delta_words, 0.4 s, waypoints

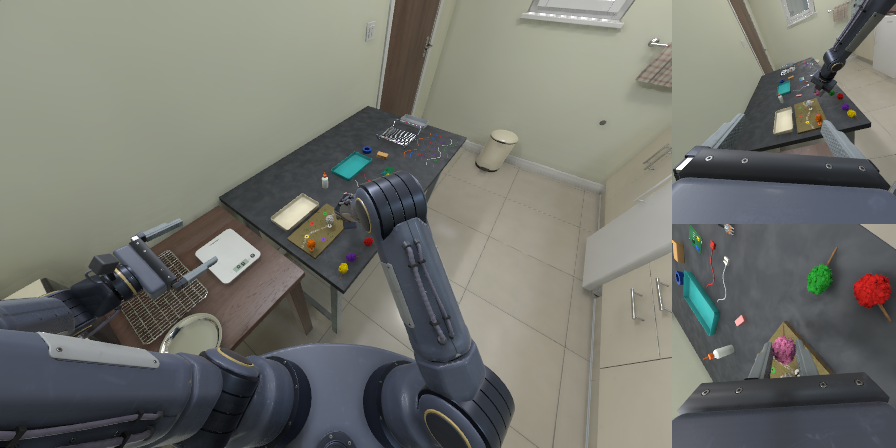R 51 666 590, 6 82 57, 12 56 -82, 31. L -325 423 294, 53 23 82, 70 43 -57, 110. Camera 741, 0 77 64, 100 0 0

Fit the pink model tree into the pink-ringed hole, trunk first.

R left 11 up 13 away 30 tipnear 12 cw 22 tipleft 35 close 5 L right 1 tipaway 0
